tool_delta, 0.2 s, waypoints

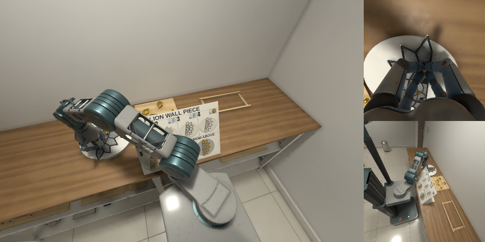R -456 695 376, 0 100 0, -90 -1 43, 10, tips 0 -13 156, 14 0 156, 0 15 156, -14 0 156. Base. Camera 741, 0 79 62, 100 0 0

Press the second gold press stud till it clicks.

R500500480500500500490t500505497i490500495m500489494r509500495 B500500500
